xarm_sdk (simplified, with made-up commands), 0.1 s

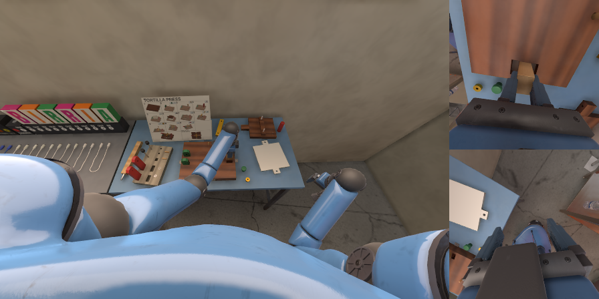R 377 -381 201, 22 -11 -97, -64 -77 -5, 94. L 562 54 95, 0 0 -100, 98 19 0, 29. Base. Camera 91 11 871, 54 8 -84, 16 -99 0
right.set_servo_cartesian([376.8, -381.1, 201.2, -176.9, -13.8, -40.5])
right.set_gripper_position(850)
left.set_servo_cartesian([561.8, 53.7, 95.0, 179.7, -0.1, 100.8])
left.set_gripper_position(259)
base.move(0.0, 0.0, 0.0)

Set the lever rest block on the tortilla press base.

right.set_servo_cartesian([381.5, -381.3, 199.6, -177.1, -13.6, -40.5])
left.set_servo_cartesian([565.0, 53.1, 92.8, 179.9, -0.4, 100.8])
left.set_gripper_position(0)
base.move(-0.1, 0.0, 0.0)
